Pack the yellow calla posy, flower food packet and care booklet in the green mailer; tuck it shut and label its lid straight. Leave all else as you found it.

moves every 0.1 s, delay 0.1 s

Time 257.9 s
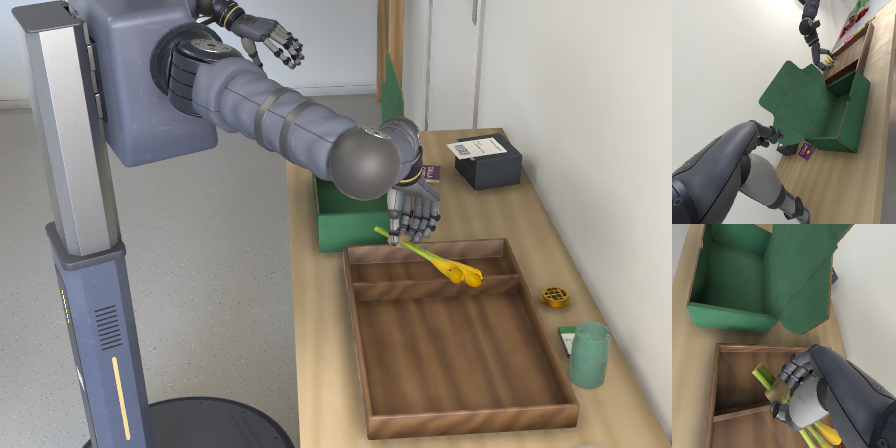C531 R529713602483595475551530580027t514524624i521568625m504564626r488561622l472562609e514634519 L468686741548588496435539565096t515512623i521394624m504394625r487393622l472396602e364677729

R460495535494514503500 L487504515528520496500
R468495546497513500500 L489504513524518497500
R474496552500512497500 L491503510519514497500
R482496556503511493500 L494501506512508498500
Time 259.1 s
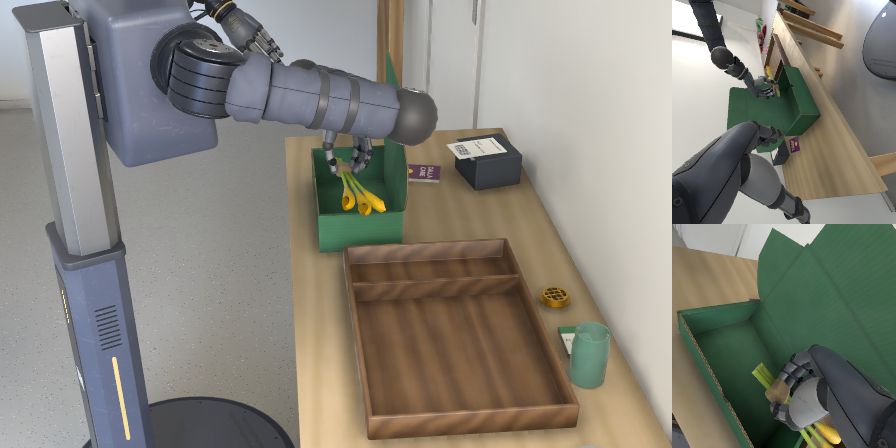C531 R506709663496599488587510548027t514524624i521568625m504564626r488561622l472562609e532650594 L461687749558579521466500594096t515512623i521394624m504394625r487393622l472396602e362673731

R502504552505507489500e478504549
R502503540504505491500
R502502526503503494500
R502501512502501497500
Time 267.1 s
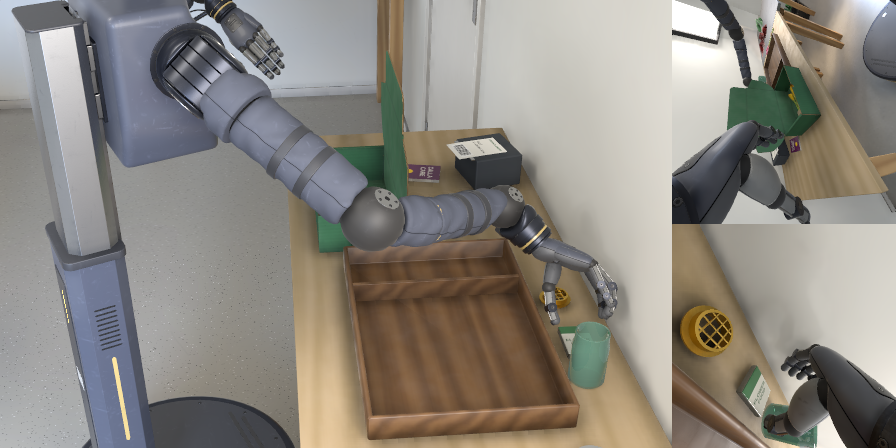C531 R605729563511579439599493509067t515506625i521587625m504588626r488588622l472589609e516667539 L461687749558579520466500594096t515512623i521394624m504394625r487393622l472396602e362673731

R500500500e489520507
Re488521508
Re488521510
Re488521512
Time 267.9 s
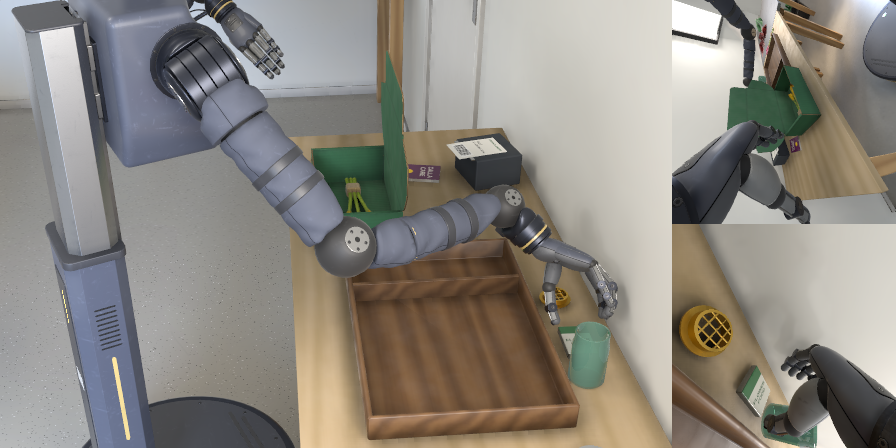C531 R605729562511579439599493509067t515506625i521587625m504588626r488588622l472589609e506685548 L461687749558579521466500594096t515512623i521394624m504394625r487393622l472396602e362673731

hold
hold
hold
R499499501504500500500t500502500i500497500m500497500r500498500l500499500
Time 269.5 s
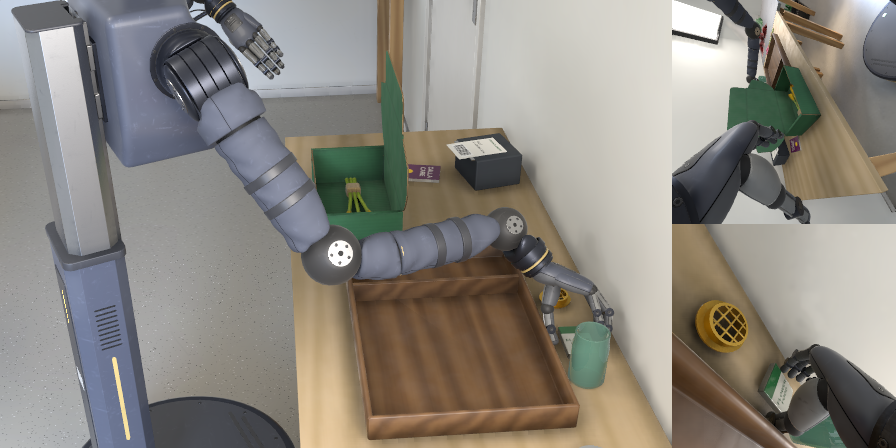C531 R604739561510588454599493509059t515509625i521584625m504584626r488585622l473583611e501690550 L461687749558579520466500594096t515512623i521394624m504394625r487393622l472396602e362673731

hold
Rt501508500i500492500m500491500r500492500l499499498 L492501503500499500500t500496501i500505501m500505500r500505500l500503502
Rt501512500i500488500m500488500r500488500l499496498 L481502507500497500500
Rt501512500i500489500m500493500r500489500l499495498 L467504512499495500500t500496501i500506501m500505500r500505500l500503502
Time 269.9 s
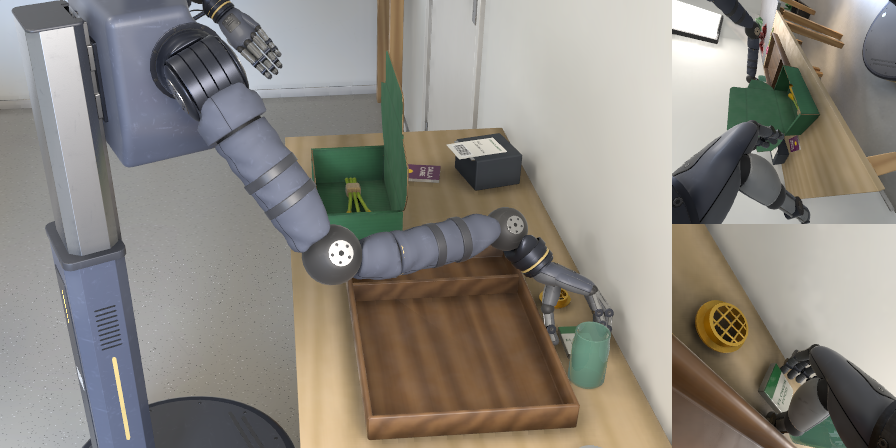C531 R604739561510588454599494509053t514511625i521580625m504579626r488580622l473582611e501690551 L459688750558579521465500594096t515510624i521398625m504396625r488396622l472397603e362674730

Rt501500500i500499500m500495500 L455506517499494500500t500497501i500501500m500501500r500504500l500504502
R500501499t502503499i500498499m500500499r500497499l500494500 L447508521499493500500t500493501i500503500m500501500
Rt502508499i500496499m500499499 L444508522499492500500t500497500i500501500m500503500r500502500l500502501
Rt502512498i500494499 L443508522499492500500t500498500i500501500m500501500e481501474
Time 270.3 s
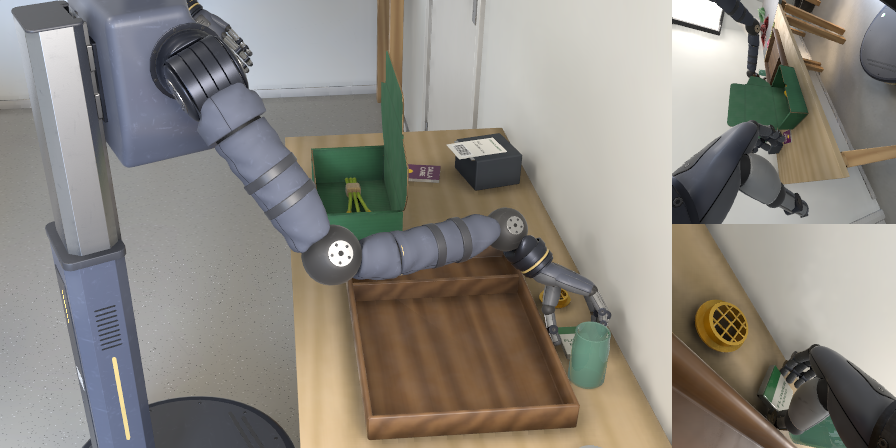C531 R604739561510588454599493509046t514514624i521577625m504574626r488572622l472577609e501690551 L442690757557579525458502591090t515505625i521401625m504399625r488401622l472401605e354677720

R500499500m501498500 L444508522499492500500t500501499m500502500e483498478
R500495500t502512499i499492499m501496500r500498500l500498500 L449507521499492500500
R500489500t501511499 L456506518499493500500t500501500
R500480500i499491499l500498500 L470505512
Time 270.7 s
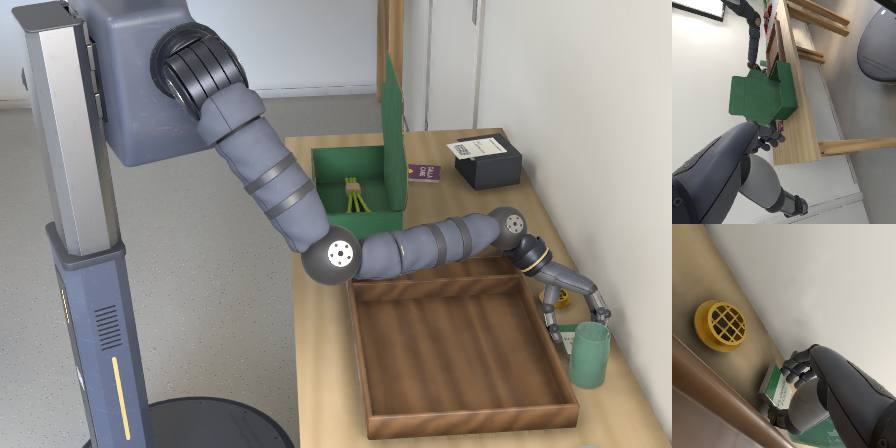C531 R604738561510588454599494509044t515516624i521577625m504573625r488570621l472572609e501690550 L416693767554578530447504584087t515504624i521402625m504402625r488401622l472402606e347677710

R499472501500498499500m500497499 L483502507500498501500
R494464506499494499500 L493501503
R486460513497490500500
R475459521495486500500
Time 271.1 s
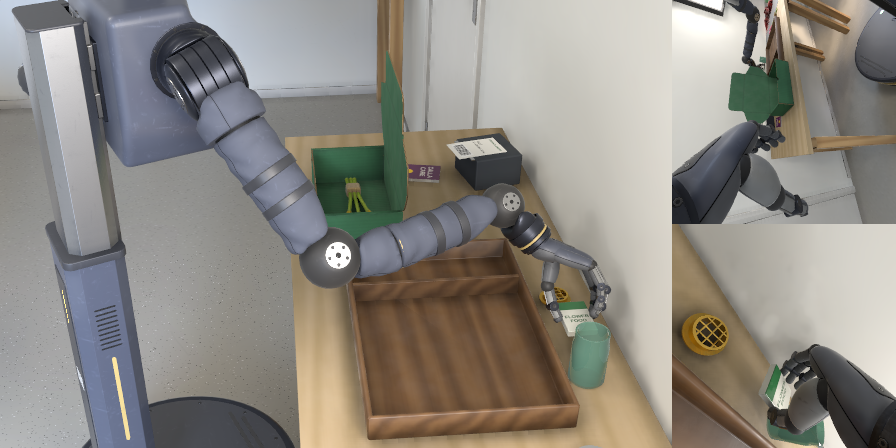C531 R602725563514587453599492515044t514516624i521576625m504573625r488569621l472571609e500689546 L410694770553579531444504583088t515505625i521402625m504402625r488401622l472402606e346677708

R466462527495483500500
R459467531495482500500
R455471531495483500500
R453477530496485500500
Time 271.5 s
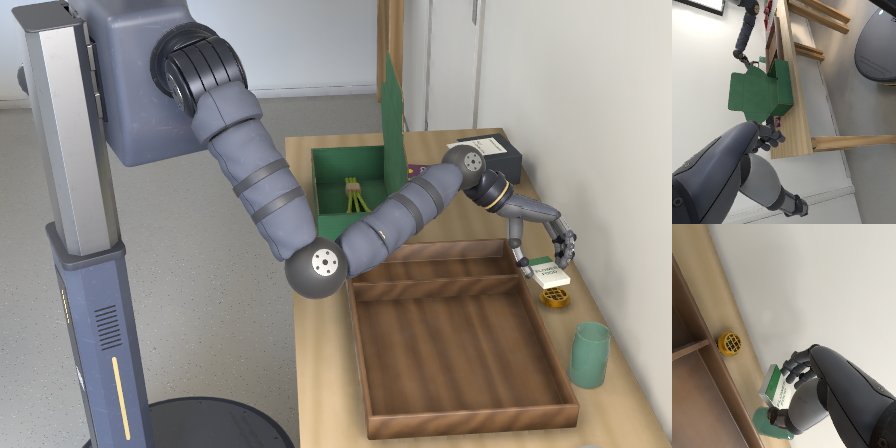C531 R590711573524584452593493536044t514516624i521576625m504573625r488569621l472571609e495687537 L410694770553579531444504583088t515505625i521402625m504402625r488401622l472402606e346677708

R454483528496487500500
R464489521497490500500
R476493514498494500500
R489497507
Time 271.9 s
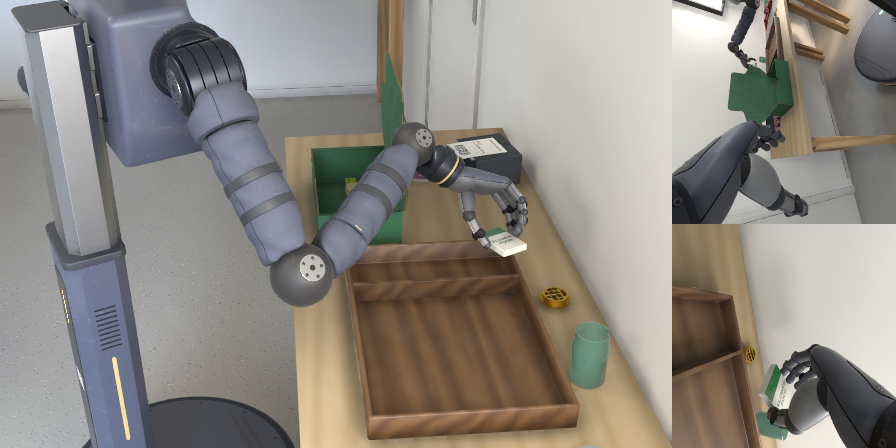C531 R571702585535581453584495554044t514516624i521576625m504573625r488569621l472571609e490687532 L410694770553579531444504583088t515505625i521402625m504402625r488401622l472402606e346677708

R497500502
hold
R500500500
B500500499
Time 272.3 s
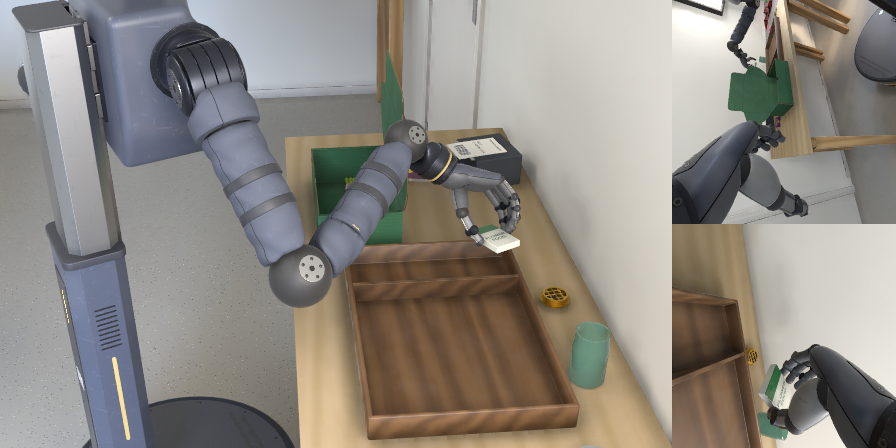C531 R570702586535581453583496555044t514516624i521576625m504573625r488569621l472571609e490687532 L410694770553579531444504583088t515505625i521402625m504402625r488401622l472402606e346677708

Rt499511499 B500500493
B500500481
L501499500 B500500466
R500501498 B500500453
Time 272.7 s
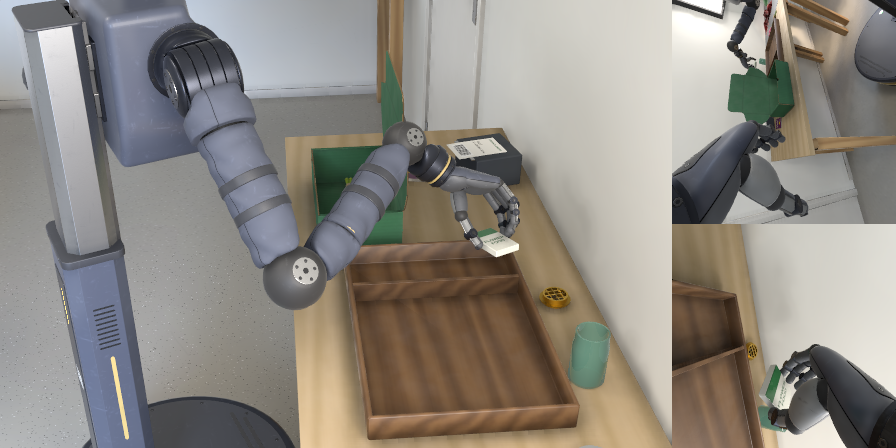C531 R569702582534581452585496553044t513516624i521576625m504573625r488569621l472571609e488687530 L413694770553579530446504584088t515505625i521402625m504402625r488401622l472402606e348677710

L502499499 B500500442
B500500434
R500499499t502511498i500492499 L501500500 B500500428
B500500425
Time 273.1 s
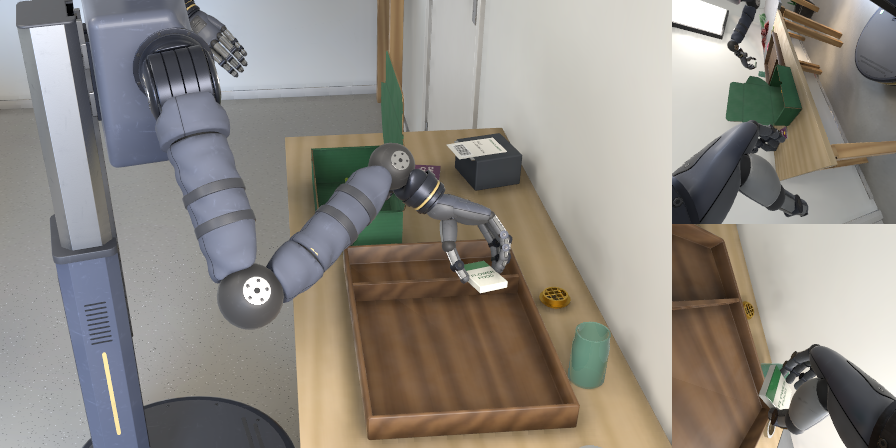C531 R559702553525581446593496536044t513516624i521576625m504573625r488569621l472571609e472687519 L442694767558579520463504593088t515505625i521402625m504402625r488401622l472402606e363677719

B500500424
B500500426
B500500431
B500500438
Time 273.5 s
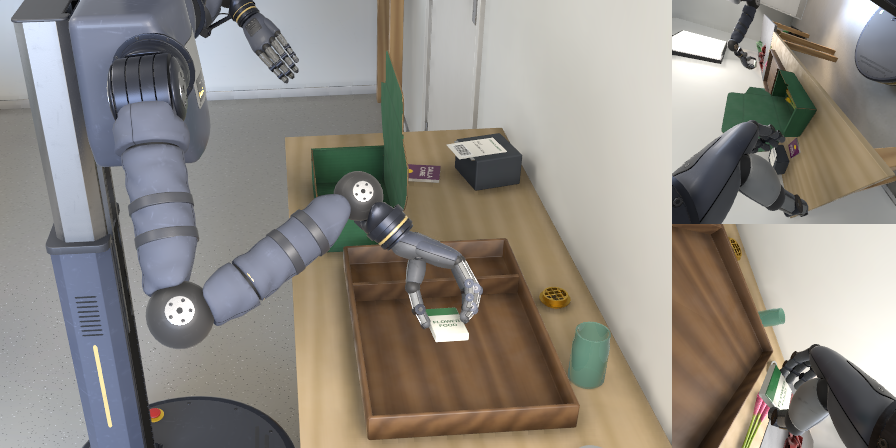C531 R541702522512581442599496515044t513516624i521576626m504573625r488569621l472571609e449687508 L475694757561579506484504599088t515505625i521402625m504402625r488401622l472402606e387677728

B500500448
R500500501 B500500460
L499500501 B500500473
B500500487
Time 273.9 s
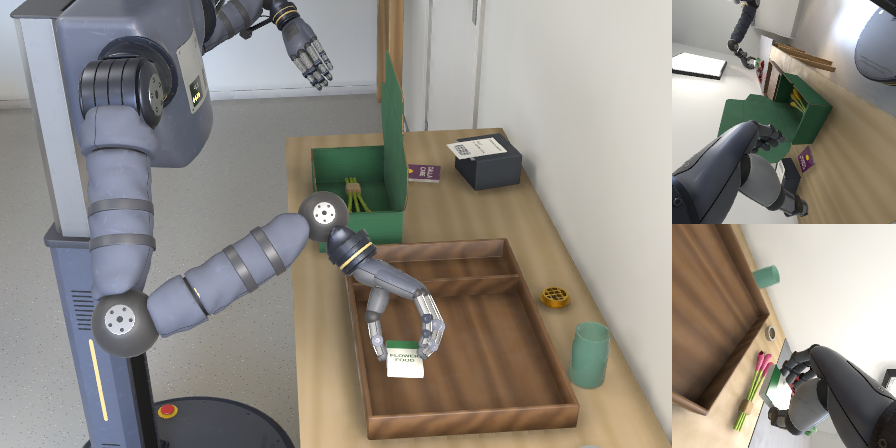C531 R526702505504581441600496500044t513516624i521576626m504573625r488569621l472571609e431687504 L494694746561579498499504600088t515504625i521402625m504402625r488401622l472402606e405677731

R501499502 L498500501
hold
hold
hold
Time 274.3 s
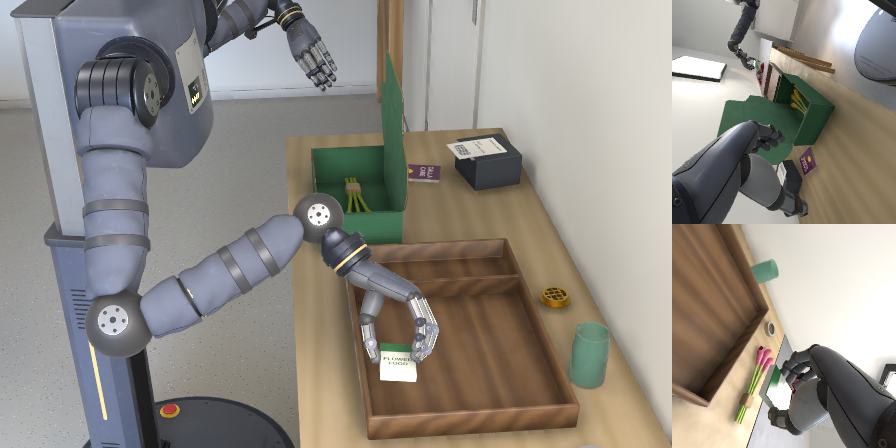C531 R525702504503581441600496499044t513516624i521576626m504573625r488569621l472571609e428687504 L495694746561579497500504600088t515504625i521402625m504402625r488401622l472402606e408677731

hold
R500500509500498500500 L504501501
R500501520500495500500 L510504502499500500500
R501501536501491501500 L518507504497501499500
R502502549501487501500t502511499 L524509506496501499500
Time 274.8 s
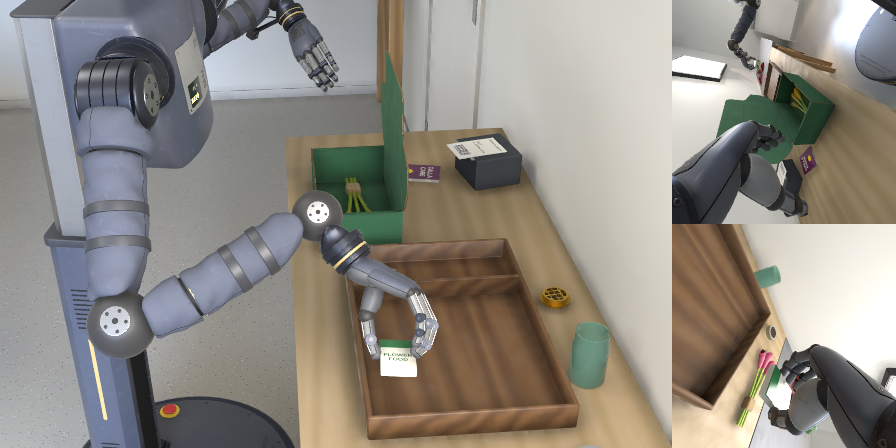C531 R525702508505581441600496502044t513516624i521576626m504573625r488569621l472571609e429688505 L497695746561579496500505600088t515504625i521402625m504402625r488401622l472402606e409677731

R502503557501485501500 L528511507496501499500
R500503559501485501500 L529511506496501499500
R499504560502484501500 L529511506496501499500
R499504560502484501500 L529511506496501499500
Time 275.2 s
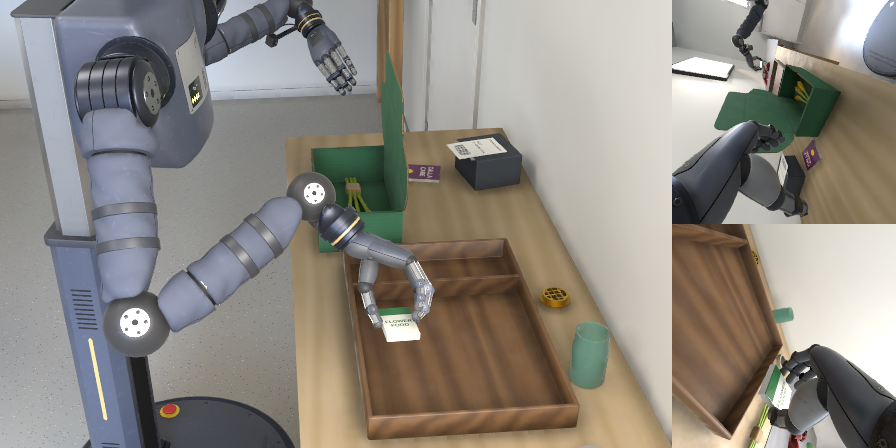C531 R526703531515582444597497523044t514516624i521576626m504573625r488569621l472571609e433692511 L508699748562578490502511599088t515504625i521402625m504402625r488401622l472402606e419677735

R497504560502484501500 L529511505497501499500
R496504560502484501500 L529511505497501499500
R495504560501484501500 L529511505497502499500
R493504559501484501500 L529511504497502499500
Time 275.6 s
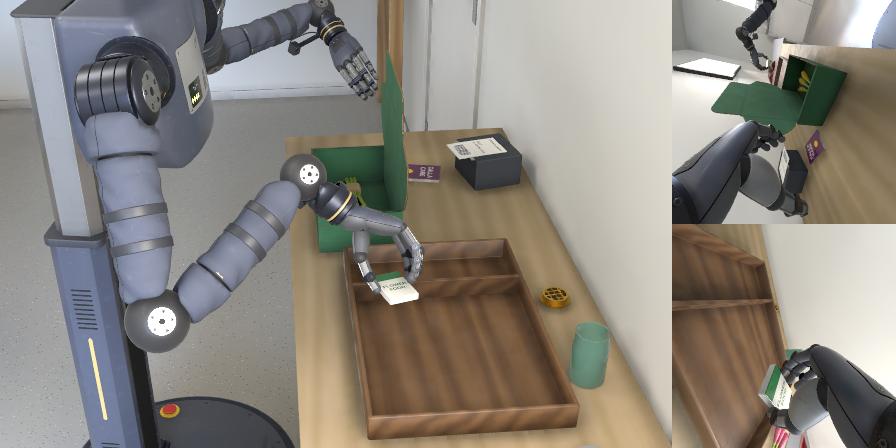C531 R525705554525583450591498542044t514516624i521576626m504573625r488569621l472571609e439697519 L519703750563577485504516599088t515504625i521402625m504402625r488401622l472402606e432676738

R492504559502484501500 L529510501498502500500
R491504559502484501500 L529510499498502500500
R489503559502484501500 L529510496499502501500
R488502558502484501500 L528510493500503501500
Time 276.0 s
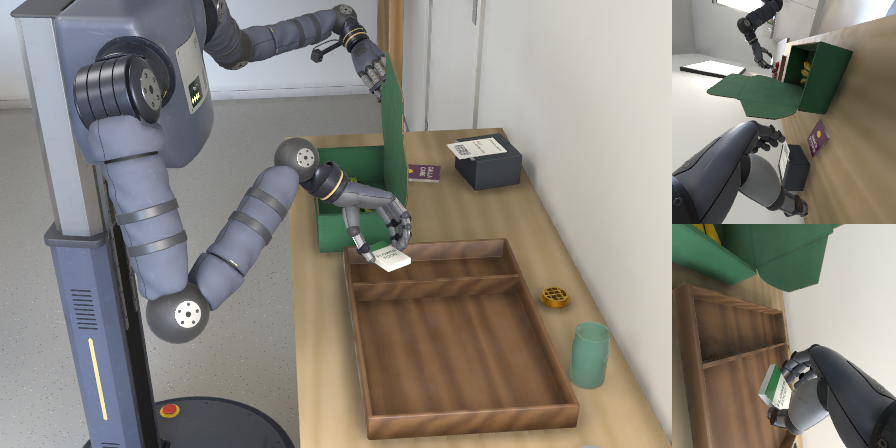C531 R522707583536584460576498565044t514516624i521576626m504573625r488569621l472571609e444701530 L533709751562575479508521598088t515504625i521402625m504402625r488401622l472402606e446674739

R488501558502484501500 L526510489500503501500
R487500558502485501500 L525510485500503501500
R486499558502485501500 L523509481501504501500
R486498558501485501500 L520509478502505501500
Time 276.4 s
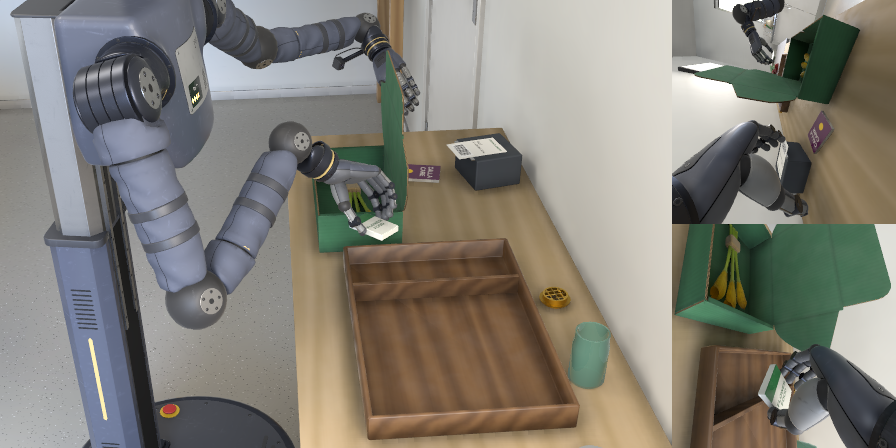C531 R518707605542585469562497579044t514516624i521576626m504573625r488569621l472571609e449704542 L544713747560576476511521597088t515504625i521402625m504402625r488401622l472402606e460673737

R486497558501485501500 L516510474502505501500
R486498558502485501500 L513509473502505500500
R487498558502484501500 L510509472502505499500e504507493
R487498558502484501500e523490526 L508510471503505499500
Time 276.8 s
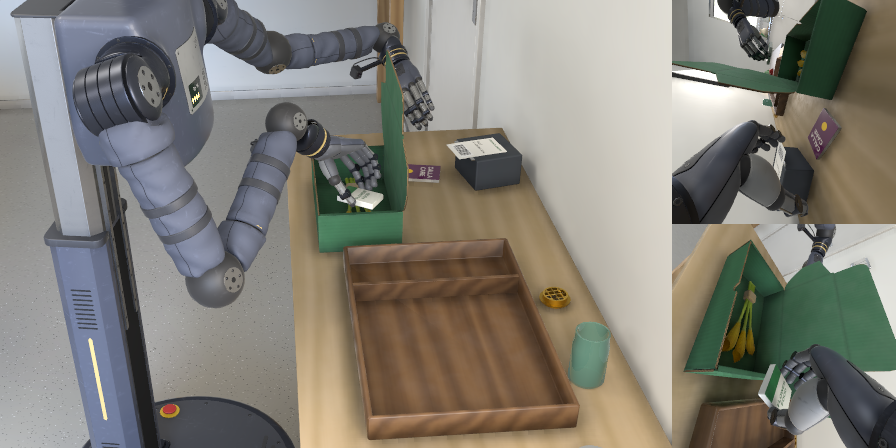C531 R512706631547586480543497590044t514516624i521576626m504573625r488569621l472571609e454704557 L552717737557578474518519597088t515504625i521402625m504402625r488401622l472402606e467675732

R489499559502483501500e540479517 L505512470503505498500
R492503557502481501500e551470511 L504514471503505497500
R497510551502480502500e551465507 L501516474504504497500
R501516544503479502500e545464505 L498517477504503497500
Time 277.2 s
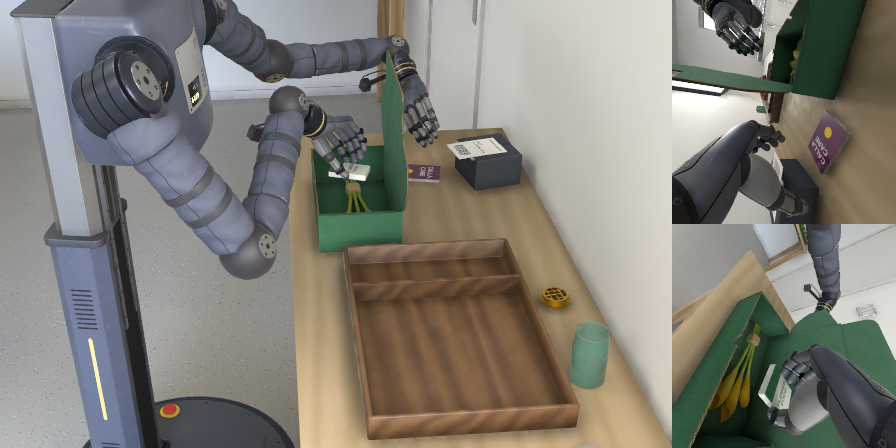C531 R507706660549587496516496599044t514516624i521576626m504573625r488569621l472571609e470695566 L555722723558577473526513596088t515504625i521402625m504402625r488401622l472402606e466679729

R505516530503483502500e535469501 L497513484503502497500
R506514516502488501500e524478498 L497510491502501498500
R504508506502494501500e512488497 L498504496
R502503500501498501500e504496497 L499501498
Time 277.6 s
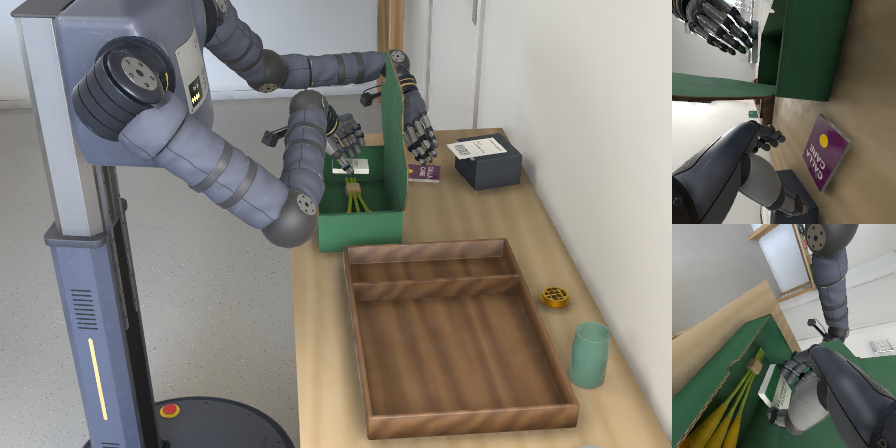C531 R508712674547588508493494600044t514516624i521576626m504573625r488569621l472571609e485683568 L554728717559576475530508595088t515504625i521402625m504402625r488401622l472402606e463683727

hold
hold
R502504500 L500502500
R503510501e503497499 L500505500
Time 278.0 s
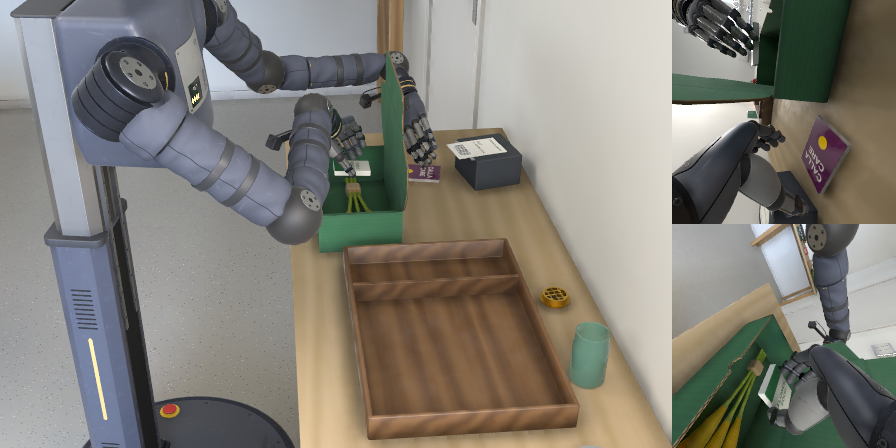C531 R509714675546588511490493599044t514516624i521576626m504573625r488569621l472571609e486682567 L554729716560576475530507595088t515504625i521402625m504402625r488401622l472402606e462683727

R505518500500499500500 L500509500
R507523500 L499511500
R505527500 L498514500501500500500
R502526500 L498514501
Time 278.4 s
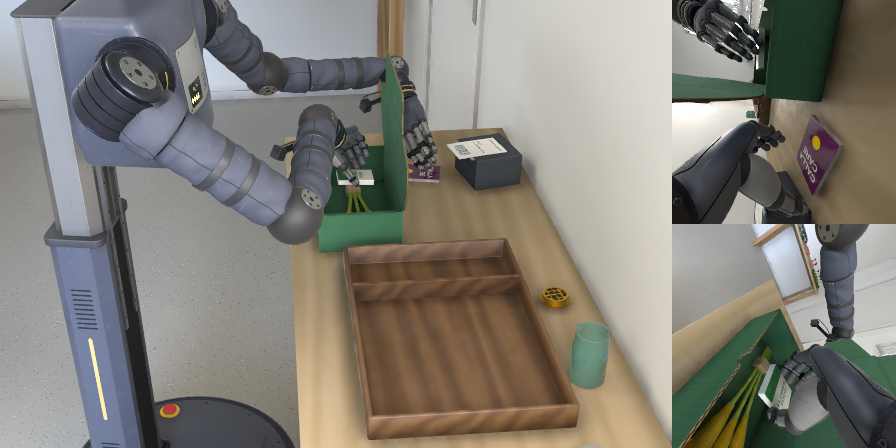C531 R511721675546588511489493599044t514516624i521576626m504573625r488569621l472571609e486682567 L554732716560576475530508595088t515504625i521402625m504402625r488401622l472402606e463684726

R501523500 L498514501
R500518500 L499512500
R500512500 L500509499
R500507500 L500504500
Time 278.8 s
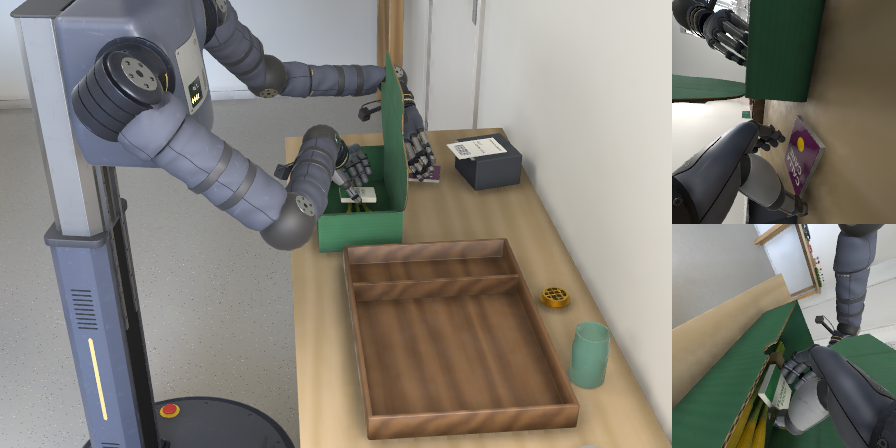C531 R512731675546588511489493599044t514516624i521576626m504573625r488569621l472571609e483685567 L553738716560577476530507595088t515504625i521402625m504402625r488401622l472402606e464685724

L500501500
hold
hold
R500501500t500506500i500496500m500499500 L500501500t501493500i500508500m500508500r500509500l501505502
Rt500499500i500499500m500499500 Lt501489500i500512500m500512500r500512500l501508503
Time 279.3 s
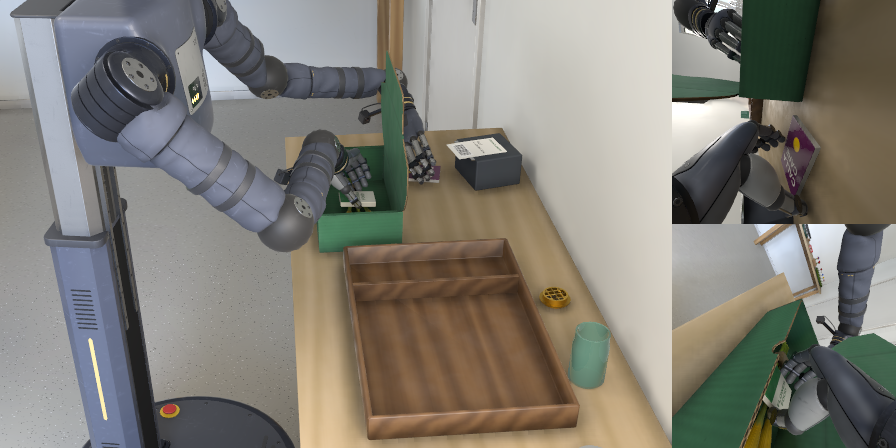C531 R512733675546588511489493599044t514516624i521576626m504573625r488569621l472571609e482685568 L553739716560577476530507595087t514504625i521402625m504402625r488401622l472402606e464685724

R500502499t500498500i500501500m500502500r500502500l500502500 Lt501489500i500511500m500512500r500512500l500508503
Rt500497500i500503500m500503500r500503500l500503500 L500501499t501489500i500509500m500506500r500505500l500510502
R500500500t500497500i500504500m500505500r500505500l500505500 Lt502502500i500499500m500505500r500505500
R500496500t500494500i500507500m500510500r500512500l500512500 Lt502498500i500501500m499500500r500504500
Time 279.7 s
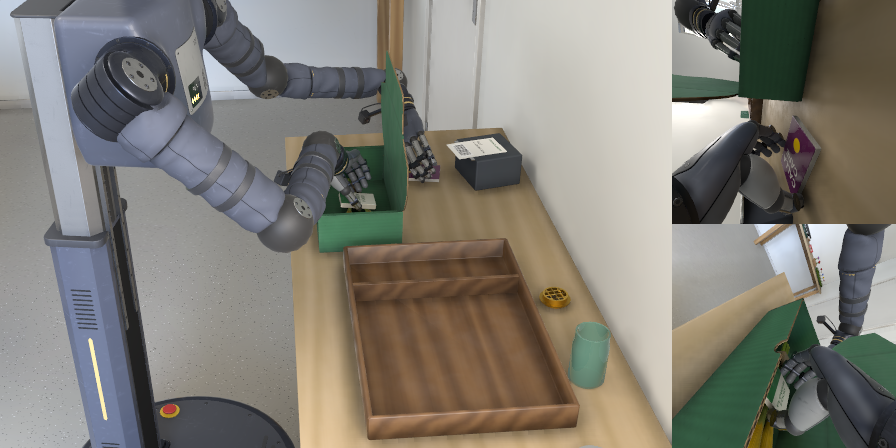C531 R512733675546588511489493599048t514514624i522578626m504575625r488571621l472572609e482686567 L553739716560577476530506595068t513497624i521413625m504415625r488414622l472412609e464685724

R499488500t501491500i500510500m500513500r500514501l500518499 L500501500t502494501i500503500m500501500
R497480499r500514500l500514499 Lt502489501i500506500m500501500
R493470499500501500500 Lt503488500i500507500
R490462498500502500500t500499500i499501500 Lm500502500r500501500l500501500
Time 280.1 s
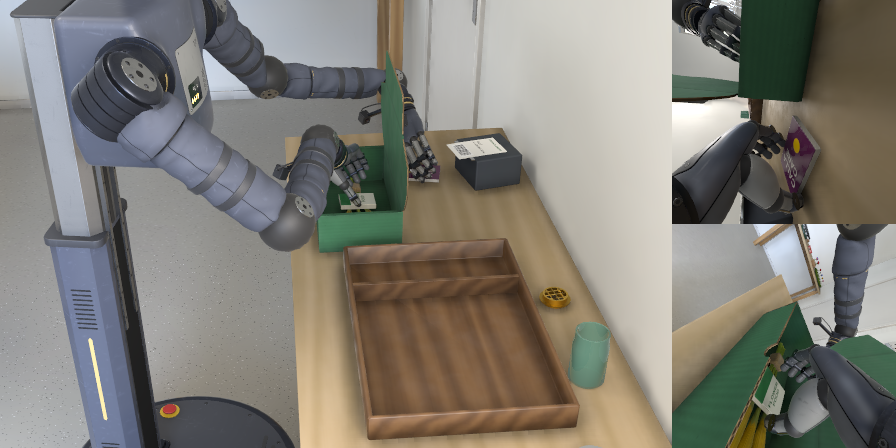C531 R511730675546588512489493599065t514506624i522587626m504586626r488584622l472588609e483685567 L553740716560577476530506595067t513496625i521412625m504416625r488418622l473416609e464685724

R487458493500507502500e506493498 Li500508500
R488457486500514504500e512486496 Lt503489500i500510500m500502500r500502500l500502500
R492460475500522506500e517481492 L500499499m500502500r500503500l500502500
R496464465501527509500e518479487 L500497499t503488500
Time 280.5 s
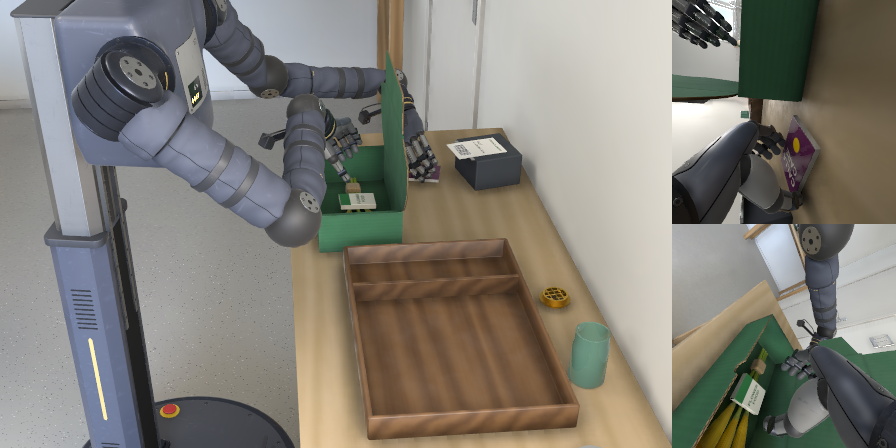C531 R506711672545589507500492600070t515504624i521589626m504589625r488589621l472592608e486681565 L553740716560576476530507595064t513494624i521412625m504418625r488419622l473418609e465685724

R501469456501529512500e513484481 L500491500
R504472450502529513500e504494477 L500485502
R506475446504529514500e497502472 L501480506500501500500
R507477443505527516500 L501477511501502502500
